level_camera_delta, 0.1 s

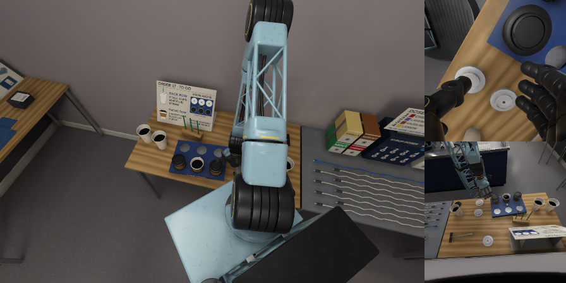R 113 1014 481, -1 100 4, -32 -4 95, 71, tips 0 -48 175, 30 45 178, 0 46 178, -30 45 178. Base. Camera 1176, 0 84 54, 100 0 0

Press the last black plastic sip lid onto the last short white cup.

R557499483500501500499t500500500i500500500m500500500r500500500 B500500500
